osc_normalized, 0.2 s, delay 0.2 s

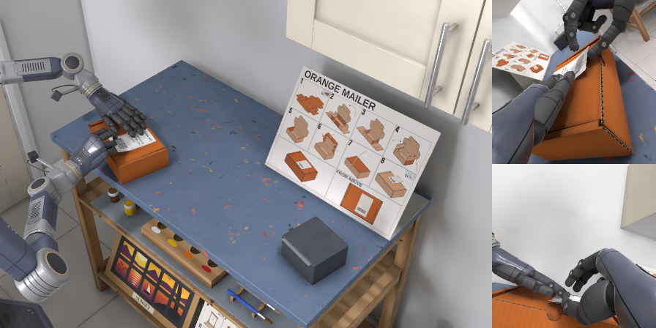R 548 -1 872, 81 41 -42, 52 -18 84, 16, tips 17 31 124, 24 62 125, 6 62 125, -10 40 66, -21 39 59. L 613 90 801, 11 -28 -95, -27 92 -30, 29, tips 56 -104 74, 29 -142 98, 8 -154 102, -14 -144 99, -40 -123 85. Base. Camera 57 -1329 2039, 43 60 -68, 81 -58 0

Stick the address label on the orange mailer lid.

[0.003, 0.001, -0.002, 0.000, 0.000, 0.000, 0.69, -0.006, -0.004, 0.001, 0.000, 0.000, 0.000, 0.000, 0.000, 0.000, 0.000, 0.000, 0.000, 0.000, 0.000, 0.000, 0.000, 0.000, 0.000, 0.000, 0.000, 0.000, 0.71, 0.000, 0.000, 0.000, 0.000, 0.000, 0.000, -0.008, 0.001, -0.002, -0.008, -0.005, -0.005, 0.000, 0.000, 0.000, 0.000, 0.000, 0.000]
